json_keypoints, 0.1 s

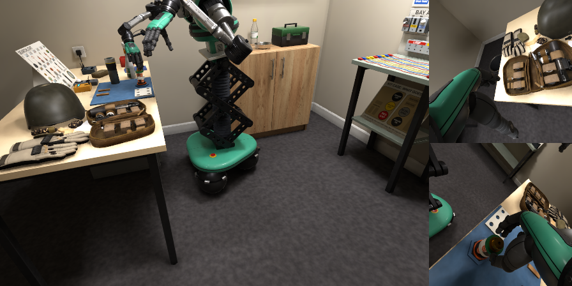R 456 -12 873, 0 0 -100, -27 96 0, 41, tips 15 19 124, 24 75 125, 6 75 125, -10 40 66, -21 39 59. L 346 478 1032, 0 1 -100, -85 -53 -1, 96, tips 15 12 123, 21 -106 124, 4 -106 125, -12 -107 122, -28 -104 102. Base. Camera 388 1541 1207, -19 -84 -51, -97 25 -5
{"right": {"points": [455.8, -12.4, 992.6, 464.1, -41.5, 872.5, 447.5, 17.5, 872.7], "thumb": [14.8, 18.8, 123.8], "index": [23.7, 74.9, 125.4], "middle": [6.1, 75.2, 125.0], "ring": [-10.3, 40.1, 65.7], "little": [-21.1, 38.8, 59.1]}, "left": {"points": [345.8, 476.5, 1151.9, 296.9, 447.1, 1031.4, 395.3, 508.5, 1032.3], "thumb": [15.1, 12.0, 123.1], "index": [21.1, -105.7, 124.2], "middle": [4.0, -106.2, 125.3], "ring": [-12.5, -106.9, 121.5], "little": [-28.1, -104.4, 102.2]}, "base": [0.0, 0.0, 0.000]}

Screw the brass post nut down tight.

{"right": {"points": [457.1, -11.0, 992.0, 479.4, -32.3, 871.9, 435.6, 11.4, 872.0], "thumb": [14.9, 18.8, 123.9], "index": [23.7, 74.7, 125.4], "middle": [6.1, 75.9, 125.1], "ring": [-10.4, 40.0, 65.7], "little": [-21.4, 38.9, 58.6]}, "left": {"points": [345.8, 476.8, 1151.7, 296.8, 447.3, 1031.3, 395.3, 508.7, 1032.1]}, "base": [0.1, 0.0, 0.000]}
